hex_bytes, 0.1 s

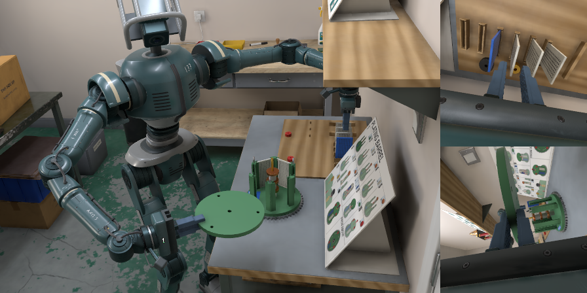R -113 720 858, 93 2 38, -2 100 0, 12. L 401 756 1396, 0 100 0, 21 0 98, 22. Base. Camera 905, -4 50 86, 100 8 0

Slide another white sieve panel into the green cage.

800800800800800800FF280480884E800800800CC3800800800
